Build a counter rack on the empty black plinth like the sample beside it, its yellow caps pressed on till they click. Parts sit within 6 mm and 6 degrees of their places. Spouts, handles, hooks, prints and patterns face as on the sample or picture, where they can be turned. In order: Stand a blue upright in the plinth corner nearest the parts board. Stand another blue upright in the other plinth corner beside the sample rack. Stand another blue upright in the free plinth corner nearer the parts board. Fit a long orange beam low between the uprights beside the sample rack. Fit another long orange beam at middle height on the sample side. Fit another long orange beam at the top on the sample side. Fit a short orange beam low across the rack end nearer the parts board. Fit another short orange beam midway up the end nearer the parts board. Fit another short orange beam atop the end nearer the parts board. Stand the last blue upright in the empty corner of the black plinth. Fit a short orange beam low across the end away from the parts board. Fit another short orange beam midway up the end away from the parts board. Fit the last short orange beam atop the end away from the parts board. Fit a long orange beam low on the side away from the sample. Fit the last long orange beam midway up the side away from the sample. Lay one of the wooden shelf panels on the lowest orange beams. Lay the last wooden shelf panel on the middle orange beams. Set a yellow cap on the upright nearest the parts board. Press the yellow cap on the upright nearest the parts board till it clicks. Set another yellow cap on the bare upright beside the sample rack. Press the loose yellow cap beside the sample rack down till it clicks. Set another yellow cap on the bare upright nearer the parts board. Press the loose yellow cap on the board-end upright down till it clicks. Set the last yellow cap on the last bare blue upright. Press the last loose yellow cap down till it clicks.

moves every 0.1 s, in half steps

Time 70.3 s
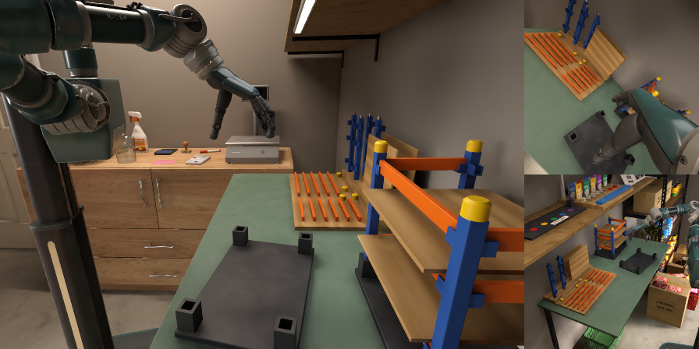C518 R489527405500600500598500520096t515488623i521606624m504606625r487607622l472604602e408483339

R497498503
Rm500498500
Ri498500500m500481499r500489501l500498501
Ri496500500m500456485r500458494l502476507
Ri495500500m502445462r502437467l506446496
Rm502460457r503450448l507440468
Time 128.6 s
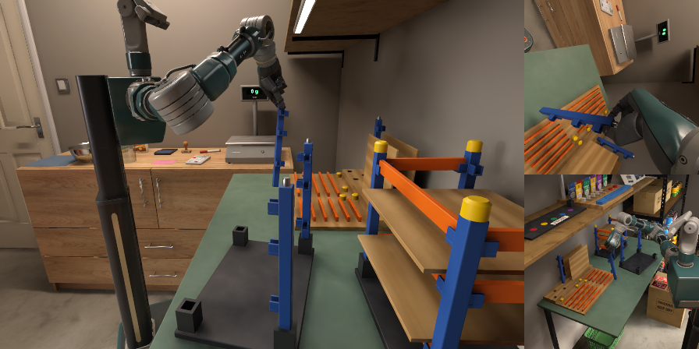C518 R514519471550586492483518597004t515533624i516559625m507545563r490542556l478541551e460510396

B498492423
B498492421
B498493421
B498493425
B498494431
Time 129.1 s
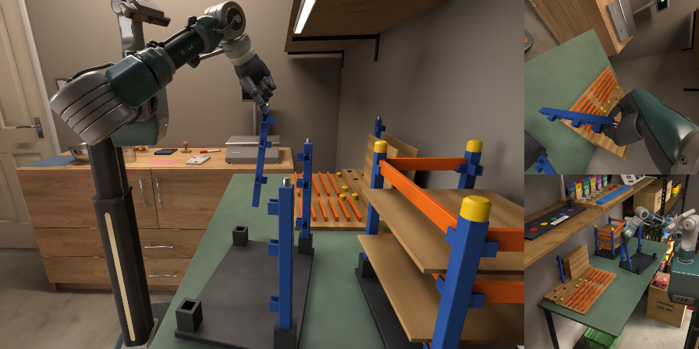C518 R500519433546586479511518598004t515533624i516559625m507545563r490542556l478541551e428510376

B498494440
B498495450
B499496462
B500498475
B500499489
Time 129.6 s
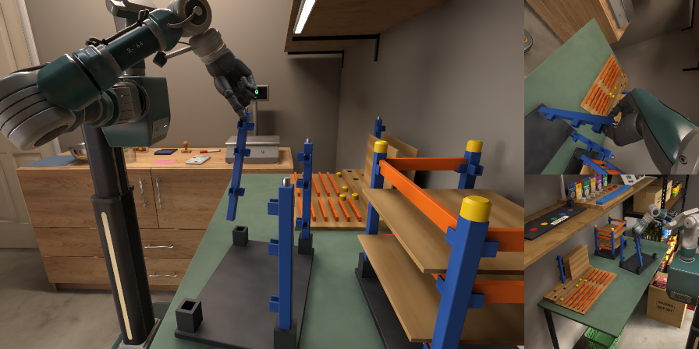C518 R489519414543586472525518595004t515533624i516559625m507545563r490542556l478541551e407510368

hold
hold
hold
hold
R507494498
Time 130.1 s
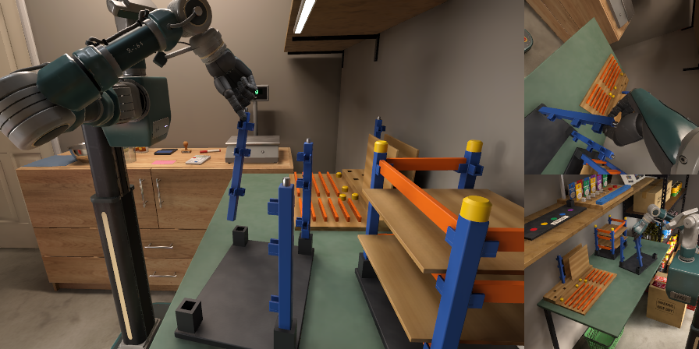C518 R490519415542586472525518595004t515533624i516559625m507545563r490542556l478541551e406510368

R515494495500498500500
R521500491
R516508490
R508510494
R500508500
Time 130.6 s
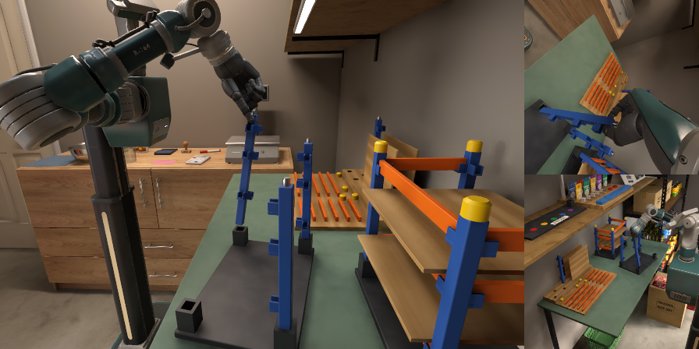C518 R494521412543586473524518595004t515533624i516559625m507545563r490542556l478541551e408511368

R497504503
hold
hold
hold
R497498503
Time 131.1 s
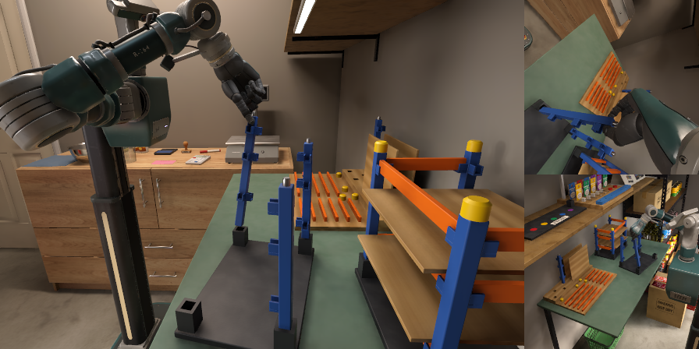C518 R494521412543586473524518595004t515533624i516559625m507545563r490542556l478541551e408511368

hold
hold
R499502504
R499506504500500503500
R500510506500500506500
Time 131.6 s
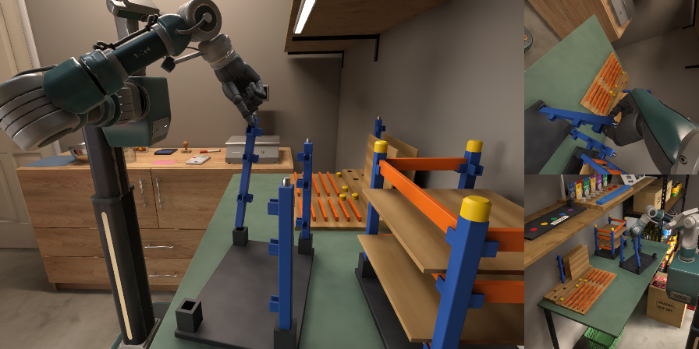C518 R494522412542587473524518595004t515533624i516559625m507545563r490542556l478541551e408511368

R502512507
R506510508500502503500
R508506509
R511504512
R514504512
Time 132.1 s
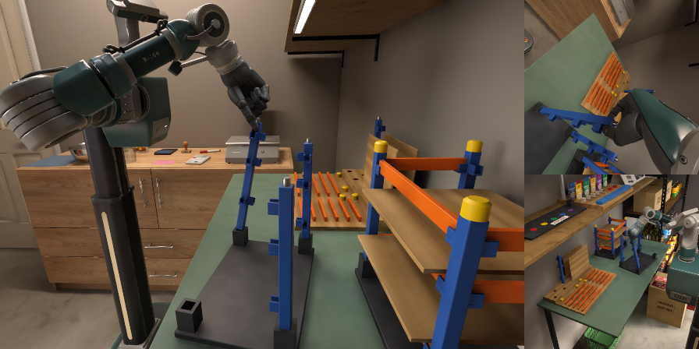C518 R497525414540588473524518595004t515533624i516559625m507545563r490542556l478541551e411511369

R511504509
R505504507
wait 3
R499498504
hold
hold
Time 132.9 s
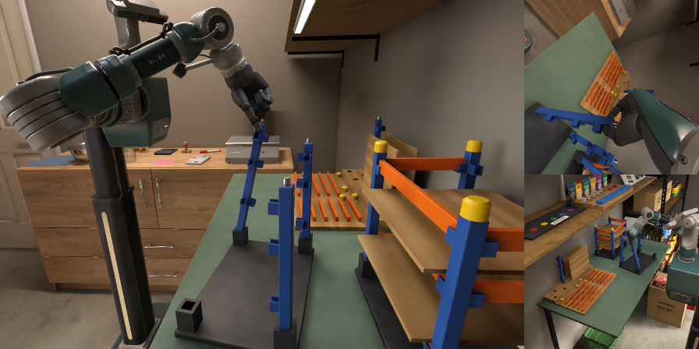C518 R498526415540588473524519595004t515533624i516559625m507545563r490542556l478541551e413512369

hold
R487496497502498494500
R477494490506498490500
R462494483509500484500
R456496480510500482500
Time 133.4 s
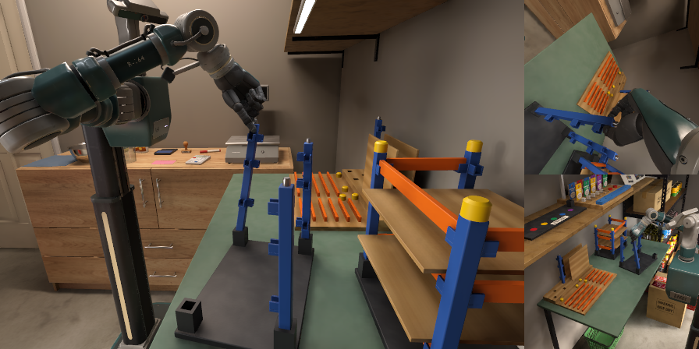C518 R493525412547585477525512596004t515533624i516559625m507545563r490542556l478541551e404512368

R453500478511500481500
R457502479511500481500
R463508481510500485500
R471512488508500488500
R482520493
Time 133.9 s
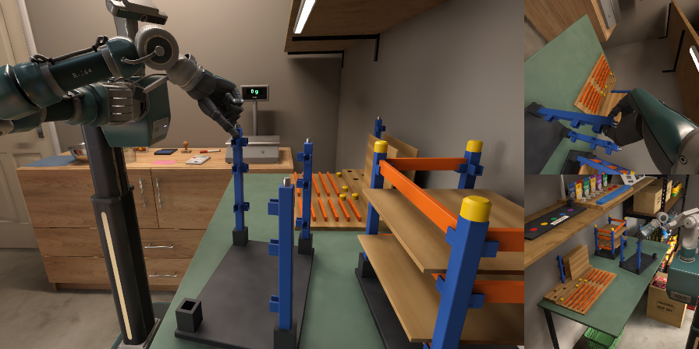C518 R485527407559579483526501597004t515533624i516559625m507545563r490542556l478541551e380510369

R490526499503500497500
R496528502
R497524503
R499516502
R500508503
